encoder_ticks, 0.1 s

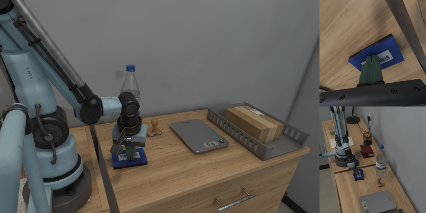R joints -2 -9 151 13 82 -60, 211 57 33, 12 23 -97, -88 47 0, 0. Camera 51 -443 450, 41 81 -42, 91 -41 8
2020,1950,3761,2196,2986,1364,0

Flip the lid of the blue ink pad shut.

2022,1863,3659,2199,2986,1362,22
